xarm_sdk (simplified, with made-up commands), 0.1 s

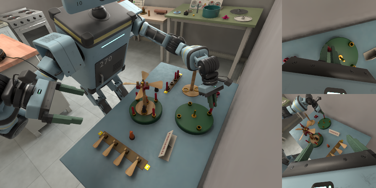R 380 -383 380, 51 62 -59, 77 -64 -1, 110. L 694 84 111, 37 -18 -91, -44 -90 0, 11. Base. Camera 740 -487 700, -48 53 -70, 80 59 -10
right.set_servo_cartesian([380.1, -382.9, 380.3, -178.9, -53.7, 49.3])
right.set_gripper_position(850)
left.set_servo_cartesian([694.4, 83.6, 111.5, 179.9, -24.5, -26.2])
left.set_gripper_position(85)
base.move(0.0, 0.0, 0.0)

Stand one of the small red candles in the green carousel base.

right.set_servo_cartesian([380.1, -382.8, 380.3, -178.9, -53.7, 49.3])
left.set_servo_cartesian([694.2, 84.7, 109.9, 179.9, -24.6, -26.2])
left.set_gripper_position(0)
base.move(0.1, 0.0, 0.0)
